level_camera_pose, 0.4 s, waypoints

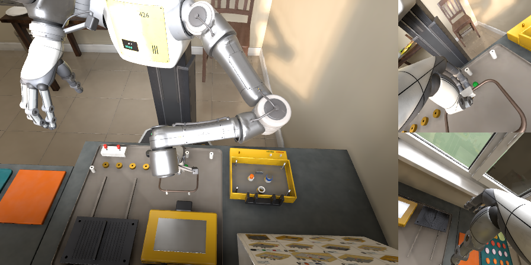R -319 394 412, 0 100 0, -30 0 -95, 104, tips 9 -10 133, 25 112 135, 7 113 135, -11 113 131. L -75 770 466, 1 100 0, -6 0 -100, 16, tips 16 -35 134, 26 -67 135, 6 -67 135, -11 -46 60. Base. Camera 836, 0 77 64, 100 0 0
R420598353500600500470500405104t500500500i500500500m500500500r500500500 L481692366501600500494500400016t500500500i500500500m500500500r500500500 B500500500

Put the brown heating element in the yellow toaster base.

L481679366501600500494500400001t501473489i498514495m500514494
